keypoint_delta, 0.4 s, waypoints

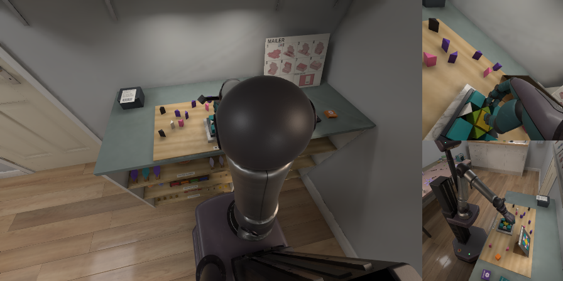R 39 503 514, 2 100 -3, -20 3 98, 19, tips 15 29 124, 25 61 125, 6 64 125, -10 42 57, -22 41 52. Base. Head -12 54. Camera 1418, 0 81 58, 100 0 0

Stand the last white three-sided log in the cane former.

R500493500501500494499500505t500498500i499506500m500503500r500499507l501498505 B500500500
